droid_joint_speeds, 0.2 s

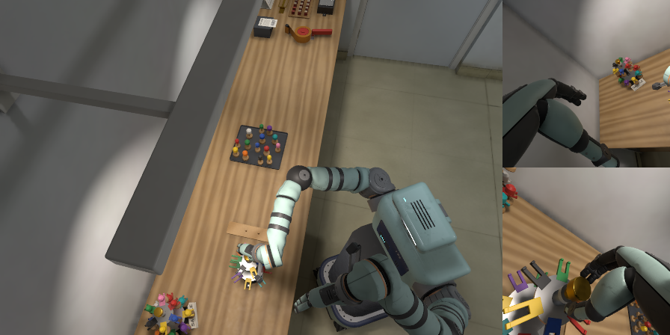R joints 114 42 -92 78 117 -118 148, 609 -141 259, 0 0 -100, 61 -79 0, 40, tips 13 13 104, 18 66 105, 4 65 105. L joints 151 45 -83 49 149 -131 85, 487 113 641, 0 0 -100, -100 0 0, 81, tips 13 10 103, 18 -89 104, 3 -90 105. Torso joints 222. Base. Camera 626 193 1498, -10 -49 -87, -95 30 -6

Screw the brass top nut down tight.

[-0.52, 0.57, 0.75, 0.72, -1.05, 0.89, -1.98, 0.51, 0.000, 0.000, 0.000, 0.000, 0.000, 0.000, 0.000, 0.000, 0.000, -0.01, 0.01, 0.00, 0.00, -0.01, 0.01, -0.01, 0.00, 0.000, 0.000, 0.000, 0.000, 0.000, 0.000, 0.000, 0.000, 0.000, 0.000, 0.000, 0.000, 0.00]
